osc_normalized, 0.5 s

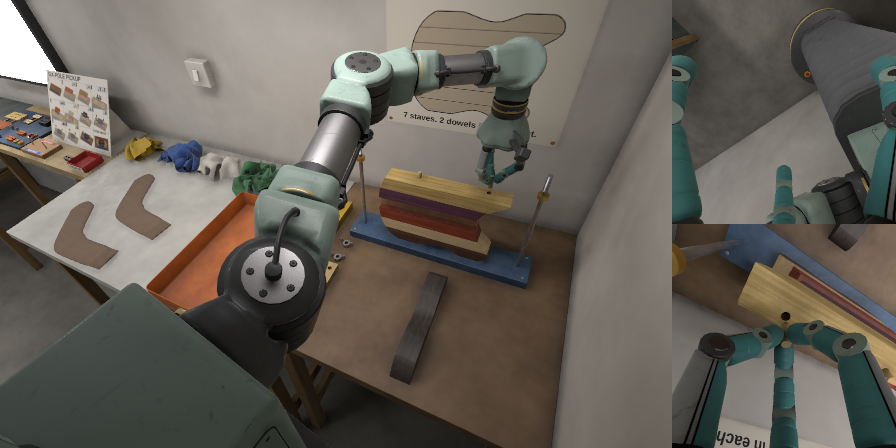R -9 -781 266, 0 0 -100, 99 16 0, 4, tips 0 -9 145, 10 6 145, -9 5 146. L 341 176 532, 0 0 -100, 0 -100 0, 142, tips 0 82 147, 71 -41 147, -71 -41 147. Base. Camera -165 -105 787, 49 -52 -70, -80 -59 -11

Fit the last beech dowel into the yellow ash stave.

[-0.002, 0.013, -0.056, 0.000, 0.000, 0.000, 1.00, 0.000, 0.000, 0.000, 0.000, 0.000, 0.000, 0.000, 0.000, 0.000, -0.002, -0.001, 0.001, 0.000, 0.000, 0.000, -1.00, 0.000, 0.000, 0.000, 0.000, 0.000, 0.000, 0.000, 0.000, 0.000, 0.000, 0.000, 0.000]
